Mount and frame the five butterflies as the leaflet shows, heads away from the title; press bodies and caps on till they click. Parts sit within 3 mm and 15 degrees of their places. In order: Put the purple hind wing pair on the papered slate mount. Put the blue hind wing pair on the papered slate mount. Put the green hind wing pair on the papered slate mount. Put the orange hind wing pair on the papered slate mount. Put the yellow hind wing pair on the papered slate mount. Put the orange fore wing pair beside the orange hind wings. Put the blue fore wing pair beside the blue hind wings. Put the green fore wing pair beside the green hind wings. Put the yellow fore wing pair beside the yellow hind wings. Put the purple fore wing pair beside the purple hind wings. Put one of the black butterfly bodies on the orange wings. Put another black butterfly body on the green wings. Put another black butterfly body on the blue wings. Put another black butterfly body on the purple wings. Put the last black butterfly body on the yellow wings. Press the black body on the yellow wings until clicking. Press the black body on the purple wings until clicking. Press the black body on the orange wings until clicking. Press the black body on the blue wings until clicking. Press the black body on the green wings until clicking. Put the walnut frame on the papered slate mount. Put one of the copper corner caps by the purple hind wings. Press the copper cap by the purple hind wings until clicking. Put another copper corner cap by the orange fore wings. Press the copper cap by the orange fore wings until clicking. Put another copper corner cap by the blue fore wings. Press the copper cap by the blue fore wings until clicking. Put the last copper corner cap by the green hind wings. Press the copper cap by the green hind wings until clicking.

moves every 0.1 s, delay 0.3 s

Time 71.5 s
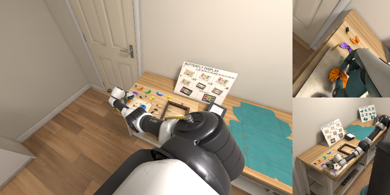C549 R458678398507600496540501592018t517524606i517570608m506543574r490540566l478539560e487609310 E454549

R501483498
R502480500500499500500
R508481505500494501500
R516484510499488501500
R526488513499481502500
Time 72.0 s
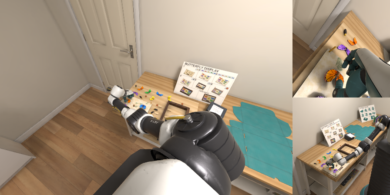C549 R458673397507600496540501592018t517524606i517570608m506543574r490540566l478539560e489611309 E454549

R533491514500476503500
R537495513500474503500
R537498510499474503500
R537500507499474503500
R537501505500474503500
